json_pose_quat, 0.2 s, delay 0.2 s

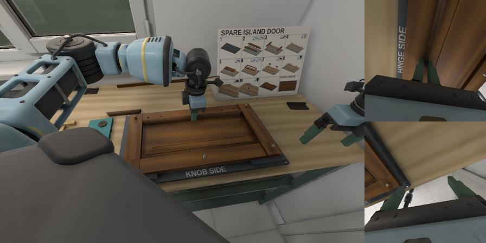R 620 -178 99, 0 0 -100, 51 -86 0, 110. L 527 219 48, 0 0 -100, -74 -68 0, 11. Base. Head 34 49. Camera 194 44 440, 54 37 -75, 57 -82 0
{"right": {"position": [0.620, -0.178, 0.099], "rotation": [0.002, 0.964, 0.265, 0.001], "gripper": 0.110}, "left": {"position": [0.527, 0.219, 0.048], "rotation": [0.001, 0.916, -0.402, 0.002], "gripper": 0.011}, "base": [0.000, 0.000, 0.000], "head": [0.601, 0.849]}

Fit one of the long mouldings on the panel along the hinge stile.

{"left": {"position": [0.528, 0.218, 0.046], "gripper": 0.000}}
